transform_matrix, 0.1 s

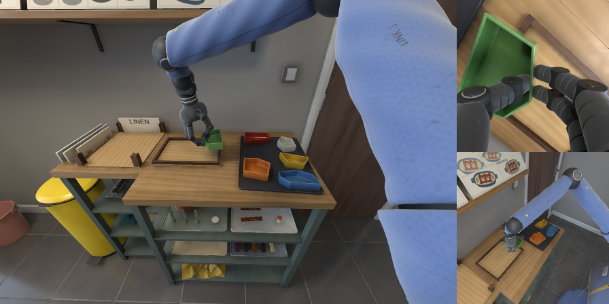R 795 -25 109, 8 -18 -98, -40 90 -19, 0, tips 0 -11 176, 15 10 177, -15 9 177. Base. Head -11 34. Camera 144 -19 480, 81 -15 -56, -19 -98 0
matrix: -0.914 -0.399 0.076 0.795 -0.406 0.897 -0.175 -0.025 0.002 -0.191 -0.982 0.109; gripper: 0.000; thumb: 0.000 -0.011 0.176; index: 0.015 0.010 0.177; middle: -0.015 0.009 0.177
base: 0.000 0.000 0.000
head: -0.187 0.591

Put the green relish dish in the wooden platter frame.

matrix: -0.955 -0.291 0.059 0.800 -0.297 0.938 -0.179 -0.002 -0.003 -0.188 -0.982 0.097; thumb: 0.000 0.013 0.163; index: 0.015 -0.008 0.169; middle: -0.015 -0.008 0.169
head: -0.186 0.592
